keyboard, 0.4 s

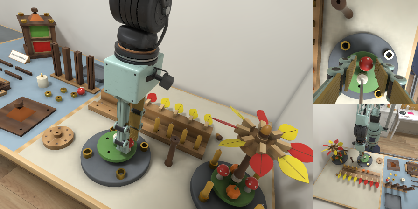R -17 409 400, 0 100 0, -42 0 -91, 43. Camera 512, 9 58 81, 99 -15 0

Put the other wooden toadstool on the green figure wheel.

> a13 r36 w7 i1 e2 j1
